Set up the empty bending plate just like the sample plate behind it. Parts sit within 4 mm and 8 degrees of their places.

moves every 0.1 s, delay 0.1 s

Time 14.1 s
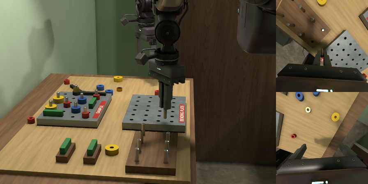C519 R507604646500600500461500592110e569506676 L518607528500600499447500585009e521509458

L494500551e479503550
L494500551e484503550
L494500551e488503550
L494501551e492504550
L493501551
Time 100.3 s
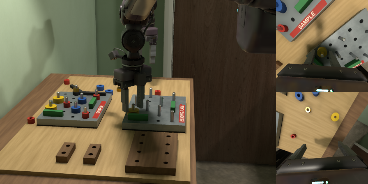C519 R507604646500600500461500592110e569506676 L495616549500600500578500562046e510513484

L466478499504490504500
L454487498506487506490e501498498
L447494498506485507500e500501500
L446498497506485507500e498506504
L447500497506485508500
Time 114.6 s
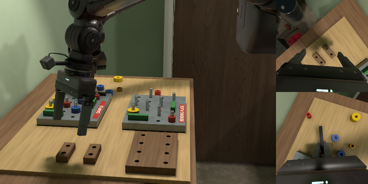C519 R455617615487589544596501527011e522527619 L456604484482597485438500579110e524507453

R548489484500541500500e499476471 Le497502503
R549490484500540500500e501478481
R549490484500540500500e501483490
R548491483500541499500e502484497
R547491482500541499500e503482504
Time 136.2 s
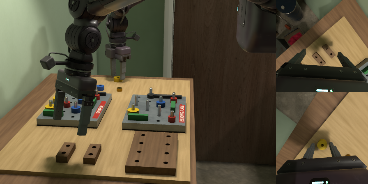C519 R479625653500600500562500422050e545520663 L456603485482597485438500579110e524507453

hold
hold
R502499500500501500460
R502499500500501500460
R502499500500500500460
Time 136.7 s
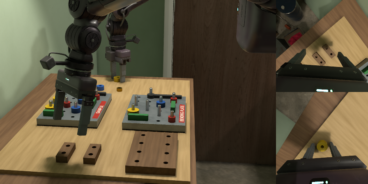C519 R479627653500600500562500421049e545521663 L456603485482597485438500579110e524507453

R501499499500500500460
R501499500500500500490
R501499500500500500490
R502498500500500501490
R502492499500500501490
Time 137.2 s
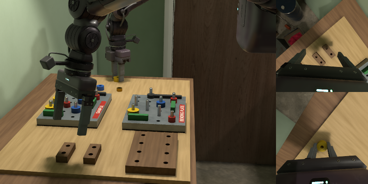C519 R479627653500600500562500421032e545522663 L456604485482597485438500579110e524507453

R502486496
R504482484
R508482470
R511484458
R512487452e491493490
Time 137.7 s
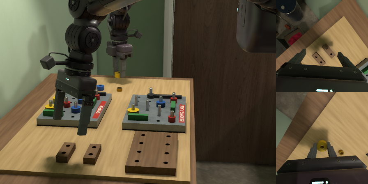C519 R481619644499600500562501421032e547518665 L456603485482597485438500579110e524507453

R512490449
R513491449
R513491449
R513492449
R513491449
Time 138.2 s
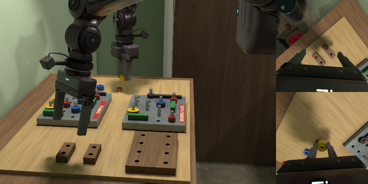C519 R487614616499600500562501421032e542516660 L456603484482597485438500579110e524508453

R513491449e481496475
R513491449e480495471
R512491449e481490468
R513493450e482491466
R513493452e484497467
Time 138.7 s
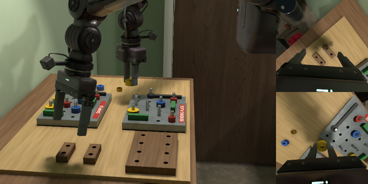C519 R493610588499600501562501421032e533513647 L456604484482597485438500579110e524507453

R512496456e486498467
R510500464e489494468
R506504478e493496478
R503507492
R501505499
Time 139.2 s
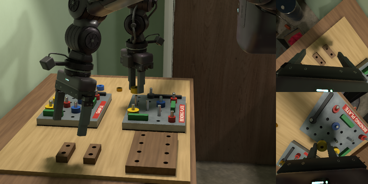C519 R498610569500600501562501421032e526510631 L456604484482597485438500579110e524507453

hold
hold
hold
R502501501
R502503502500499499500
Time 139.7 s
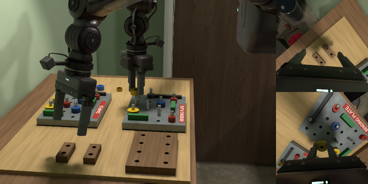C519 R498611568499600500562500421032e526511630 L456604484482597485438500579110e524507453

R502507502
R501511501500500500500
R501514501
R501516501
R501514501
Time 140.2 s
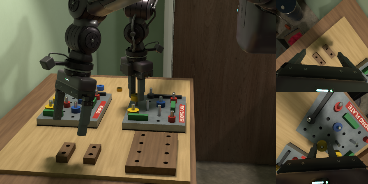C519 R498617569500600500562500422032e525514629 L456604484482597485438500579110e524507453

R501510501
R501505501
hold
hold
R502499501500500500513
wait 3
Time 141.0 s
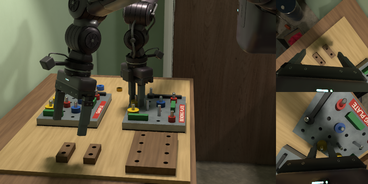C519 R498621569500600500562500422032e524517629 L456604484482597485438500579110e524507453

hold
hold
R501498500
R501492500
R500484501
R499476504e503485504
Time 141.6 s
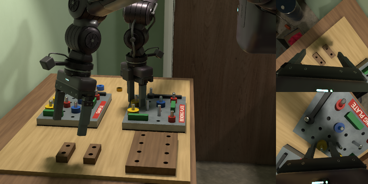C519 R498619569500600500562500422045e525516629 L456604484482597485438500579110e524507453

R497472509e505482508
R489477522e507486515
R480487535500500500497e508492519
R475497543e508497519
R473503545e507501517
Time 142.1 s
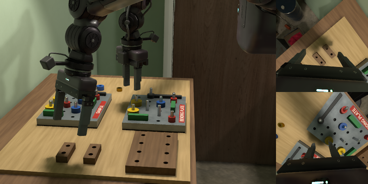C519 R493608577500600500562500422045e528509636 L456603484482597485438500579110e524507453

R473505545e505503513
R474506545e504503510
R475507545e503503507
R474507545
R474507544
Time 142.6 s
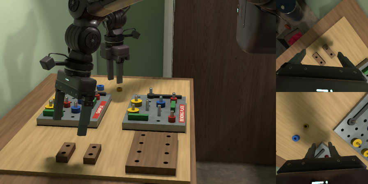C519 R478611602501600500562500422042e531510643 L456604484482597485438500579110e524507453

R475508543
R478510538e495515495
R482511531e494517493
R491511518e495516494
R497509507
